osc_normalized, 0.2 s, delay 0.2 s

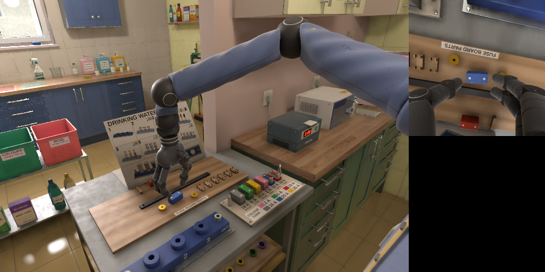R 784 -20 64, -1 0 -100, -19 98 0, 57, tips 0 -40 176, 15 39 178, -15 40 178. Base. Camera 107 310 596, 75 -52 -41, -59 -81 -4

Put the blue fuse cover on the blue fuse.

[0.005, 0.001, -0.095, -0.013, -0.001, 0.012, 0.24, 0.000, 0.000, 0.000, 0.000, 0.000, 0.000, 0.000, 0.000, 0.000, 0.000, 0.000, 0.000]
